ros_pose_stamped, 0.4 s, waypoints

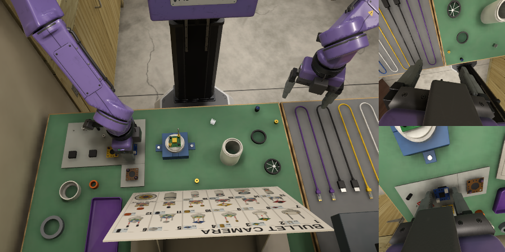R 497 -246 25, 0 0 -100, 100 -3 0, 50. L 440 252 174, 0 0 -100, -39 -92 0, 94. Base. Camera 833 -86 796, -46 3 -89, 6 100 0
right_pose: {position: {x: 0.4968, y: -0.2458, z: 0.0248}, orientation: {x: 0.718, y: 0.696, z: -0.001, w: 0.000}}
right_gripper: {position: 0.0501}
left_pose: {position: {x: 0.4400, y: 0.2523, z: 0.1744}, orientation: {x: -0.980, y: 0.197, z: -0.001, w: 0.002}}
left_gripper: {position: 0.0940}
base: {forward: 0.0000, left: 0.0000, turn_left: 0.000}

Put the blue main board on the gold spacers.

right_pose: {position: {x: 0.4970, y: -0.2459, z: 0.0247}, orientation: {x: 0.718, y: 0.696, z: -0.001, w: 0.000}}
right_gripper: {position: 0.0331}
left_pose: {position: {x: 0.4403, y: 0.2524, z: 0.1742}, orientation: {x: -0.980, y: 0.197, z: -0.001, w: 0.002}}
base: {forward: -0.0001, left: 0.0000, turn_left: 0.000}
